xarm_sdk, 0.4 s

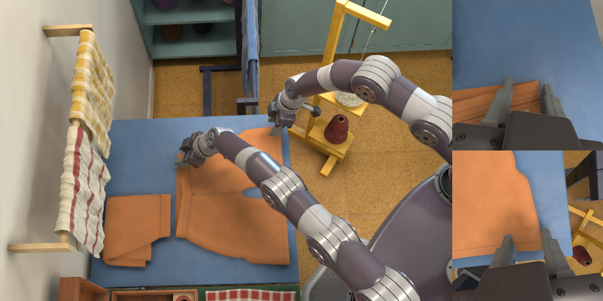R 580 -106 847, 17 22 -96, 68 -73 -5, 40. L 737 149 836, 52 28 -80, 42 -91 -4, 41. Base. Camera 191 477 2246, 29 -28 -91, -76 -65 -5
right.set_servo_cartesian([579.8, -105.5, 846.6, -177.0, -16.2, 41.9])
right.set_gripper_position(362)
left.set_servo_cartesian([736.6, 149.4, 836.2, -177.3, -36.4, 23.4])
left.set_gripper_position(367)
base.move(0.0, 0.0, 0.0)

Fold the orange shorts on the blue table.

right.set_servo_cartesian([579.1, -106.6, 823.8, -176.9, -11.6, 41.8])
left.set_servo_cartesian([736.3, 149.8, 820.1, -177.1, -36.8, 22.9])
base.move(-0.1, -0.3, 0.0)
